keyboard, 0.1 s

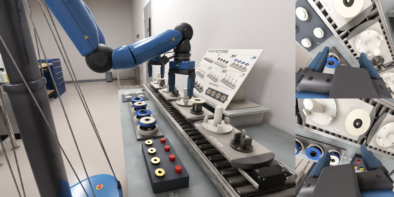R 134 178 641, 0 100 0, 67 0 -75, 84. L 51 185 1052, 0 100 0, 83 0 -55, 84. Base. Camera 322, -1 31 95, 100 3 0

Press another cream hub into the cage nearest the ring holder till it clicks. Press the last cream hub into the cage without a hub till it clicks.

R> d16 w1 L> d10 r3 w20
